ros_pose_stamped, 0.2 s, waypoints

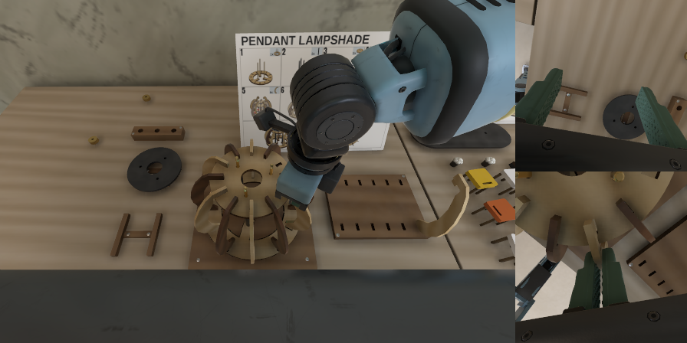R 358 -72 171, 0 0 -100, 87 -50 0, 5. L 395 426 279, -2 21 -98, 100 5 -1, 76. Base. Head 0 57. Camera 178 0 532, 54 0 -84, 0 -100 0
right_pose: {position: {x: 0.3580, y: -0.0718, z: 0.1707}, orientation: {x: -0.866, y: -0.501, z: 0.002, w: 0.001}}
right_gripper: {position: 0.0048}
left_pose: {position: {x: 0.3946, y: 0.4255, z: 0.2793}, orientation: {x: -0.687, y: -0.719, z: -0.069, w: 0.079}}
left_gripper: {position: 0.0761}
base: {forward: 0.0000, left: 0.0000, turn_left: 0.000}
head: {pan: -0.001, tilt: 0.995}

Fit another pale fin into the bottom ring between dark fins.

right_pose: {position: {x: 0.3590, y: -0.0718, z: 0.1677}, orientation: {x: -0.866, y: -0.500, z: 0.002, w: 0.000}}
right_gripper: {position: 0.0000}
left_pose: {position: {x: 0.3946, y: 0.4256, z: 0.2792}, orientation: {x: -0.687, y: -0.719, z: -0.069, w: 0.079}}
base: {forward: 0.0001, left: 0.0000, turn_left: 0.000}
